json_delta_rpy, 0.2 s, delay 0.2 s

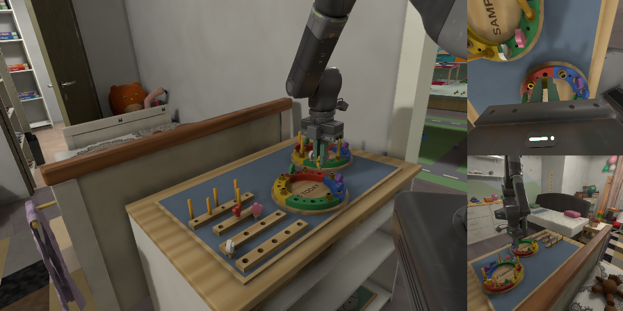R 518 254 81, 0 0 -100, -55 -84 0, 9. Base. Camera -276 232 439, 87 32 -39, 31 -95 -9

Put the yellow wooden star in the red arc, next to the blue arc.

{"arm": {"position": {"x": -0.3, "y": 0.7, "z": -3.5}, "grip": 0.00}}
